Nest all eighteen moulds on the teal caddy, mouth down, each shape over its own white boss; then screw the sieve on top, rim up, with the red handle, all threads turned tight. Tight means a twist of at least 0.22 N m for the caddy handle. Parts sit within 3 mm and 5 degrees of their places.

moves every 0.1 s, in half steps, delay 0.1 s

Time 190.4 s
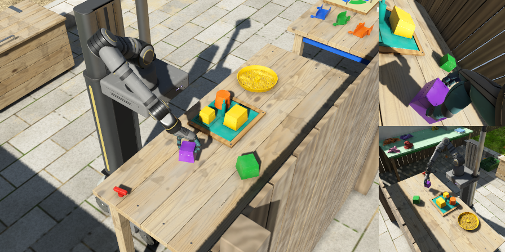C544 R493811543499600500599501483053t513505604i518570605m503571605e417714578

R532482606501448498500
R534482607500448500500
R535482605502448501500
R533482604502446501500
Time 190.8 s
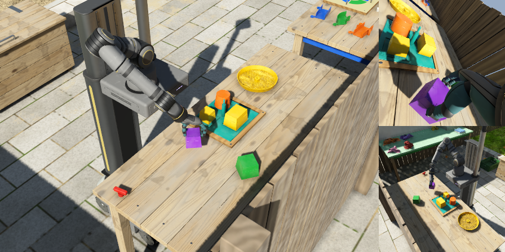C544 R499808560500600499599500512053t513505604i518570605m503571605e415714579

R533480604502446501500
R533480604500446500500
R533482604500448500500
R533482604502448501500
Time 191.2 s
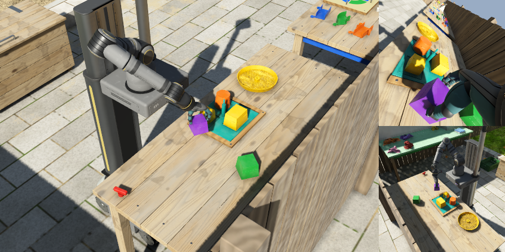C544 R504805577500600499592501540053t513505604i518570605m503571605e417714578

R533482604502448501500
R533480604503446499500
R533482602503448499500
R529492590501454498500
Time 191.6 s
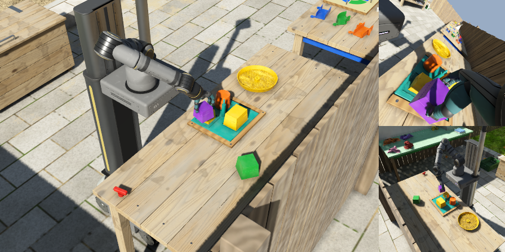C544 R509802594500600500576500565053t513505604i518570605m503571605e423714575

R523504574500464500500t500514500i499492500
R514510548500476500500
R507510525
R503506509
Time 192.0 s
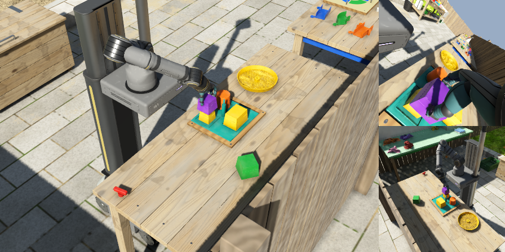C544 R512803605500600500562500578053t513506605i517571605m503571605e432716571

hold
hold
R501500498
hold
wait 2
